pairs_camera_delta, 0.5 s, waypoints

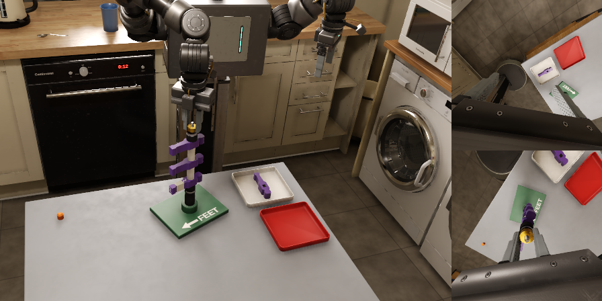R -94 -68 1315, -7 81 59, 95 24 -21, 25. L 308 -265 1468, -7 81 59, -44 50 -74, 110. Camera 1050, 7 -81 -58

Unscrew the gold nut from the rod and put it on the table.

R: position x=-3 y=-1 z=-2 rotation rx=-0.2 ry=+2.0 rz=+1.4 grip=+13 | L: position x=-1 y=+0 z=+0
